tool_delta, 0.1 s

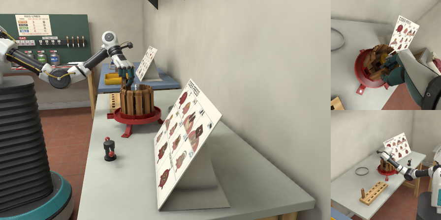R -186 252 1134, 0 100 0, 68 0 -74, 9, tips 15 34 124, 24 58 125, 6 59 125, -10 42 56, -22 42 51. Base. Camera 454, 0 33 94, 100 0 0

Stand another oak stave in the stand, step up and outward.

R500504503500500500491t501512497i499494498m500495497r500500500l500500500 B500500500
